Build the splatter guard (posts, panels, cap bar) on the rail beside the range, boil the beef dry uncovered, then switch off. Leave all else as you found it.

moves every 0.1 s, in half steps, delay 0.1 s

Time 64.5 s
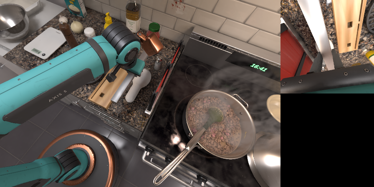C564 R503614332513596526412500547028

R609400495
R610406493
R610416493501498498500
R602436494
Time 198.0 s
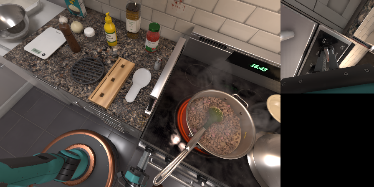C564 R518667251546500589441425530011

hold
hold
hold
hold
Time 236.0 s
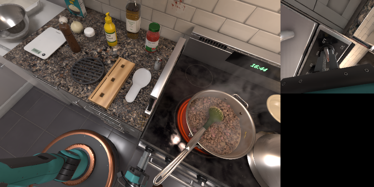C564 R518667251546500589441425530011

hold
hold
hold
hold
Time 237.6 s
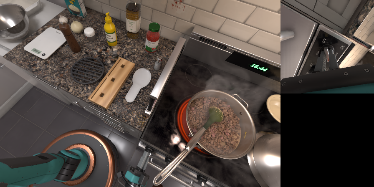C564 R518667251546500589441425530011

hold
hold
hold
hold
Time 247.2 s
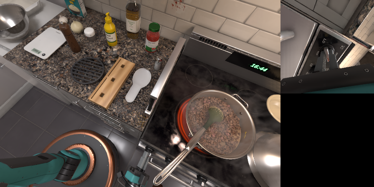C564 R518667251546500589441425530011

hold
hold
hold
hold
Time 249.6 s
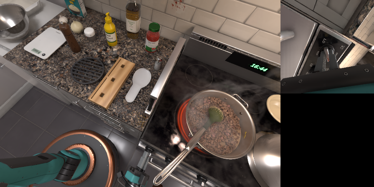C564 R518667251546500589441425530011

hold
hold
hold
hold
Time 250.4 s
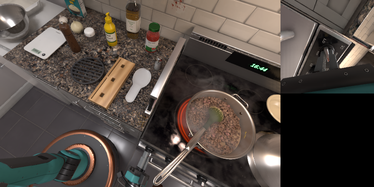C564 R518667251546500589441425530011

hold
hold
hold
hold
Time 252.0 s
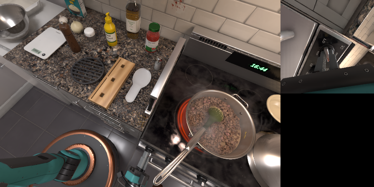C564 R518667251546500589441425530011

hold
hold
hold
hold
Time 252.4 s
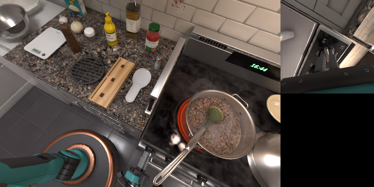C564 R518667251546500589441425530011

hold
hold
hold
hold
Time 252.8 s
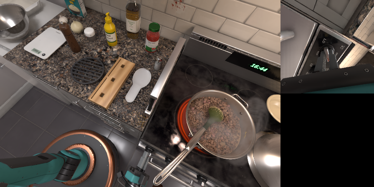C564 R518667251546500589441425530011

hold
hold
hold
hold
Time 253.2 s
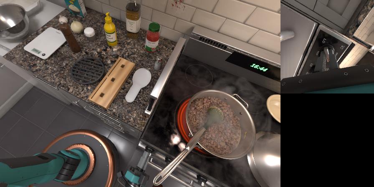C564 R518667251546500589441425530011

hold
hold
hold
hold
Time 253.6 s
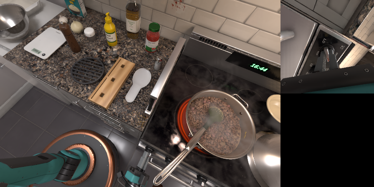C564 R518667251546500589441425530011

hold
hold
hold
hold
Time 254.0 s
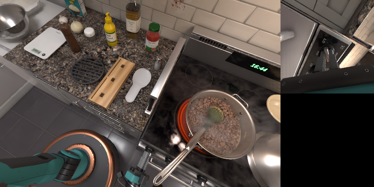C564 R518667251546500589441425530011

hold
hold
hold
hold
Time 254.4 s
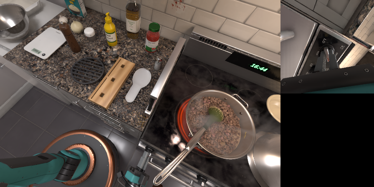C564 R518667251546500589441425530011

hold
hold
hold
hold
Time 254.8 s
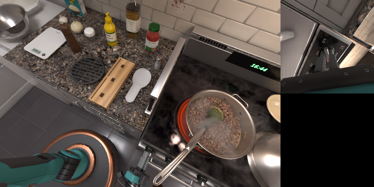C564 R518667251546500589441425530011

hold
hold
hold
hold
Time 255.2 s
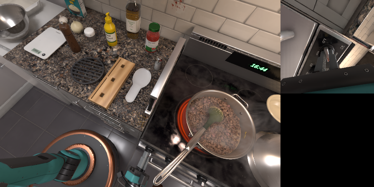C564 R518667251546500589441425530011

hold
hold
hold
hold
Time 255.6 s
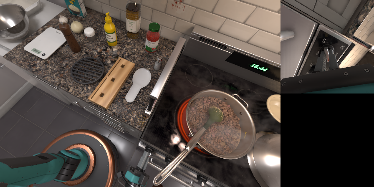C564 R518667251546500589441425530011

hold
hold
hold
hold
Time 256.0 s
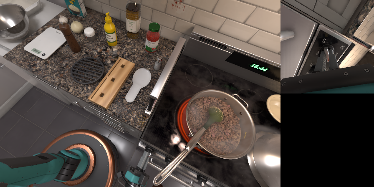C564 R518667251546500589441425530011

hold
hold
hold
hold
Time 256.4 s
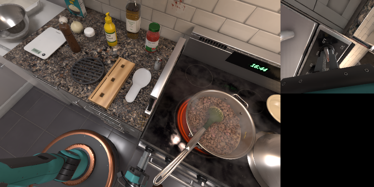C564 R518667251546500589441425530011

hold
hold
hold
hold
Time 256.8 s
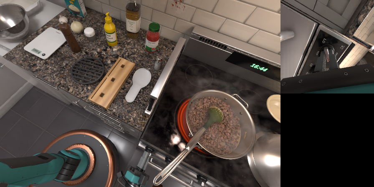C564 R518667251546500589441425530011

hold
hold
hold
hold
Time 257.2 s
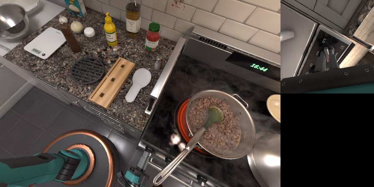C564 R518667251546500589441425530011

hold
hold
hold
hold
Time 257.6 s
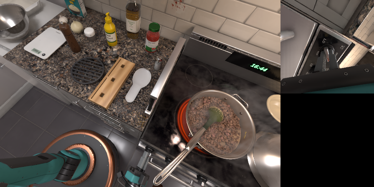C564 R518667251546500589441425530011

hold
hold
hold
hold
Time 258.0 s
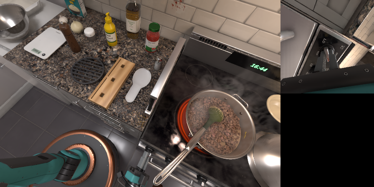C564 R518667251546500589441425530011

hold
hold
hold
hold
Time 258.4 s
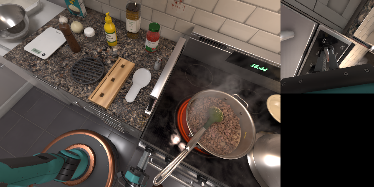C564 R518667251546500589441425530011

hold
hold
hold
hold
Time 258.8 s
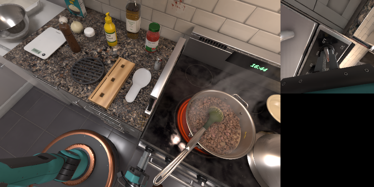C564 R518667251546500589441425530011

hold
hold
hold
hold
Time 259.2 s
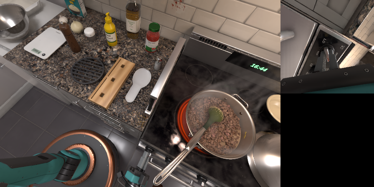C564 R518667251546500589441425530011

hold
hold
hold
hold
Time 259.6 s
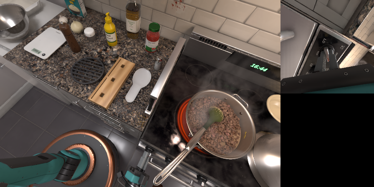C564 R518667251546500589441425530011

hold
hold
hold
hold
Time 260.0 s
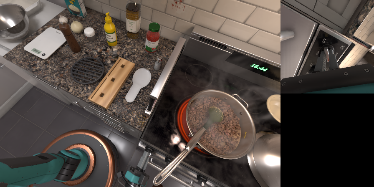C564 R518667251546500589441425530011

hold
hold
hold
hold
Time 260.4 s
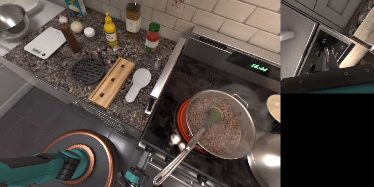C564 R518667251546500589441425530011

hold
hold
hold
hold
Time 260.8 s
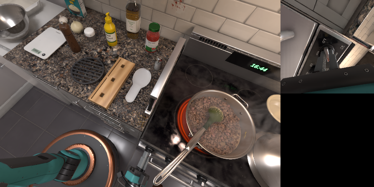C564 R518667251546500589441425530011

hold
hold
hold
hold
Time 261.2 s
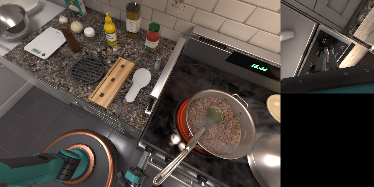C564 R518667251546500589441425530011

hold
hold
hold
hold
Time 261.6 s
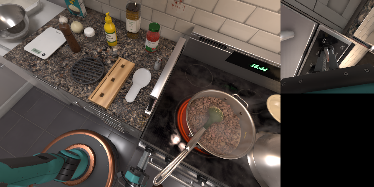C564 R518667251546500589441425530011

hold
hold
hold
hold
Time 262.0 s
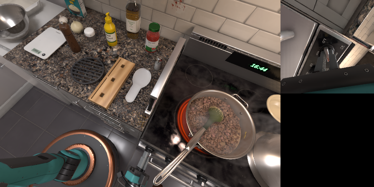C564 R518667251546500589441425530011

hold
hold
hold
hold
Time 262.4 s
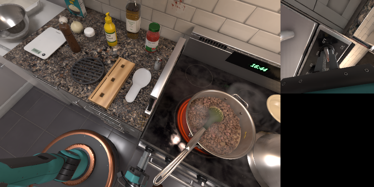C564 R518667251546500589441425530011

hold
hold
hold
hold
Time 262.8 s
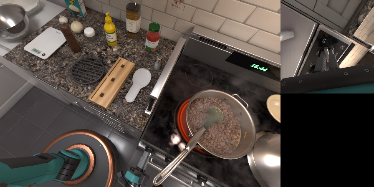C564 R518667251546500589441425530011

hold
hold
hold
hold
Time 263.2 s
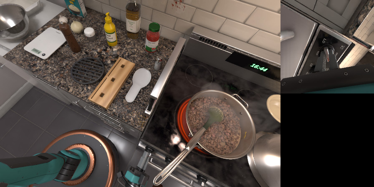C564 R518667251546500589441425530011

hold
hold
hold
hold
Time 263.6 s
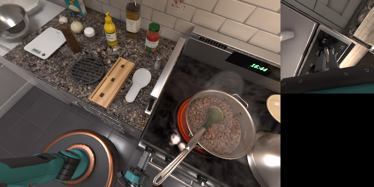C564 R518667251546500589441425530011

hold
hold
hold
hold
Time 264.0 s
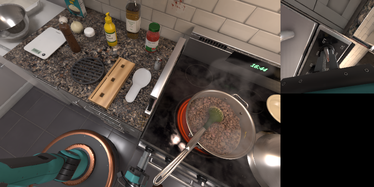C564 R518667251546500589441425530011

hold
hold
hold
hold
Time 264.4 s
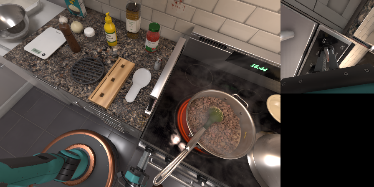C564 R518667251546500589441425530011

hold
hold
hold
hold
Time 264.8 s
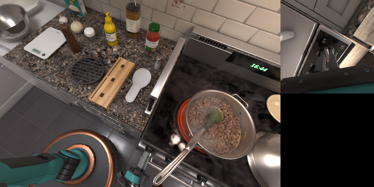C564 R518667251546500589441425530011

hold
hold
hold
hold
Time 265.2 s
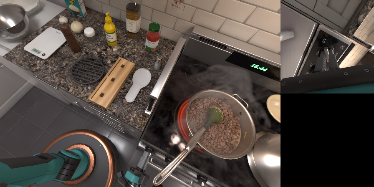C564 R518667251546500589441425530011

hold
hold
hold
hold
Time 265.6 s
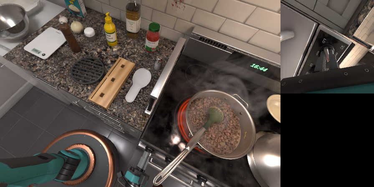C564 R518667251546500589441425530011

hold
hold
hold
hold
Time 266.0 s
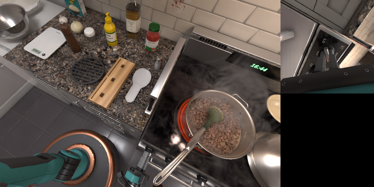C564 R518667251546500589441425530011

hold
hold
hold
hold
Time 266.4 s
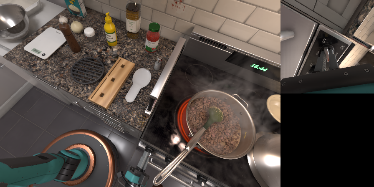C564 R518667251546500589441425530011

hold
hold
hold
hold
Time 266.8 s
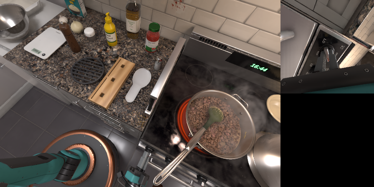C564 R518667251546500589441425530011

hold
hold
hold
hold
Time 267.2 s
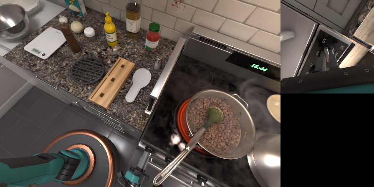C564 R518667251546500589441425530011

hold
hold
hold
hold
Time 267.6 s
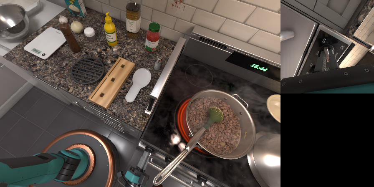C564 R518667251546500589441425530011

hold
hold
hold
hold
